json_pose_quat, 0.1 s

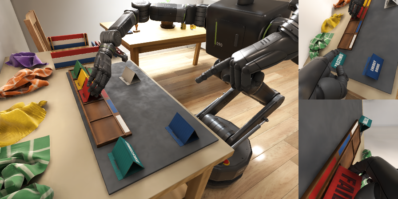R 717 -116 792, 72 0 -69, -1 100 -1, 88, tips 15 -2 125, 21 102 126, 4 100 125, -12 96 122, -27 93 108. L 464 330 949, -7 6 -100, -76 64 9, 0, tips 26 -83 87, 27 -144 97, 5 -40 64, -10 -38 58, -21 -38 54. Base. Camera 812 517 1162, -40 -71 -58, -88 48 2
{"right": {"position": [0.717, -0.116, 0.792], "rotation": [0.391, -0.008, 0.920, -0.003], "gripper": 0.088, "thumb": [0.015, -0.002, 0.125], "index": [0.021, 0.102, 0.126], "middle": [0.004, 0.100, 0.125], "ring": [-0.012, 0.096, 0.122], "little": [-0.027, 0.093, 0.108]}, "left": {"position": [0.464, 0.330, 0.949], "rotation": [0.017, 0.420, -0.906, -0.040], "gripper": 0.000, "thumb": [0.026, -0.083, 0.087], "index": [0.027, -0.144, 0.097], "middle": [0.005, -0.040, 0.064], "ring": [-0.010, -0.038, 0.058], "little": [-0.021, -0.038, 0.054]}, "base": [0.000, 0.000, 0.000]}

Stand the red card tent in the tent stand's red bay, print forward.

{"right": {"position": [0.717, -0.115, 0.786], "rotation": [0.391, -0.008, 0.920, -0.004], "gripper": 0.073, "thumb": [0.015, 0.001, 0.125], "index": [0.021, 0.099, 0.126], "little": [-0.028, 0.097, 0.106]}, "left": {"position": [0.463, 0.330, 0.949], "thumb": [0.027, -0.083, 0.087], "ring": [-0.010, -0.037, 0.059]}}
